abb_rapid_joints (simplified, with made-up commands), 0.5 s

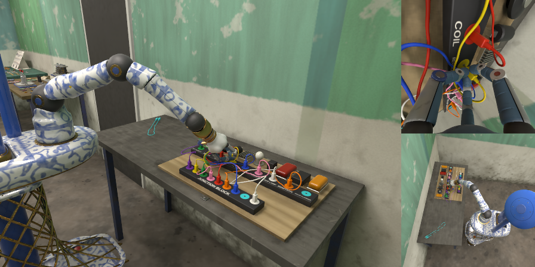R joints 54 62 5 71 63 20 -89, 584 -504 63, 65 -23 -73, 69 -24 68, 5, tips 0 -6 143, 12 4 145, -12 4 146. Torso joints 576. Base. Camera -199 -1112 558, 65 66 -37, 72 -70 1
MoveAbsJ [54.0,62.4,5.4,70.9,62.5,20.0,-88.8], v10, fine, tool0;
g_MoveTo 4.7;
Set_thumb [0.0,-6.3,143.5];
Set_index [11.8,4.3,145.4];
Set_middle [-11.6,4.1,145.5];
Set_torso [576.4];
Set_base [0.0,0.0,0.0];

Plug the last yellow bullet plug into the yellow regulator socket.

MoveAbsJ [54.3,63.8,6.1,70.1,62.7,19.4,-89.6], v20, fine, tool0;
g_MoveTo 4.4;
Set_thumb [0.0,8.8,133.9];
Set_index [-14.3,-8.0,126.4];
Set_middle [14.3,-8.3,126.6];
Set_base [0.2,-0.1,0.0];
